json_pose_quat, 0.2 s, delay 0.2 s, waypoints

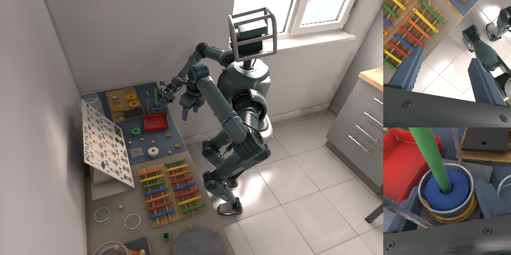R 510 -132 38, 59 62 -52, 72 -69 -1, 63. L 303 286 342, 13 -11 -99, -64 -77 0, 59. Base. Camera 307 1041 979, -1 -72 -69, -100 0 2
{"right": {"position": [0.510, -0.132, 0.038], "rotation": [0.197, -0.802, -0.340, -0.451], "gripper": 0.063}, "left": {"position": [0.303, 0.286, 0.342], "rotation": [0.031, 0.937, -0.339, 0.079], "gripper": 0.059}, "base": [0.000, 0.000, 0.000]}

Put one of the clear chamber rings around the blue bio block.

{"right": {"position": [0.511, -0.133, 0.037], "rotation": [0.191, -0.804, -0.335, -0.453], "gripper": 0.074}, "left": {"position": [0.302, 0.286, 0.342], "rotation": [0.031, 0.935, -0.343, 0.081]}}
